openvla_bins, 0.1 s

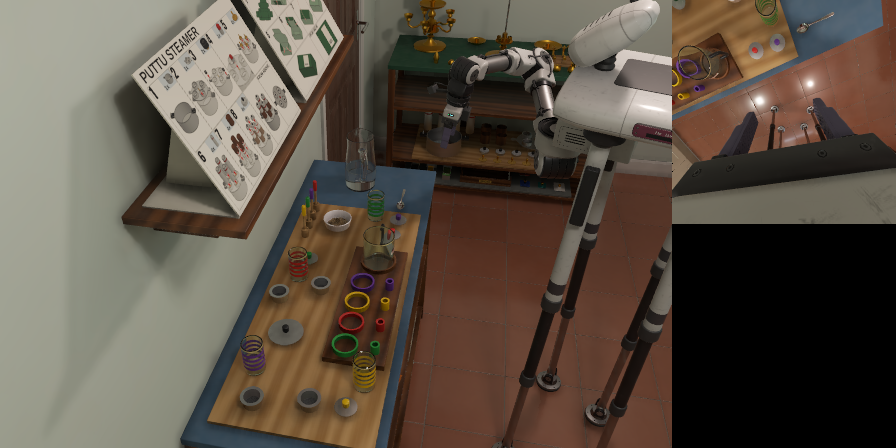R 344 -265 1939, -10 77 63, 38 -56 74, 78. Base. Camera 2113, -2 -80 -60

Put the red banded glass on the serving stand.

128 128 128 128 128 128 181 136 139 131
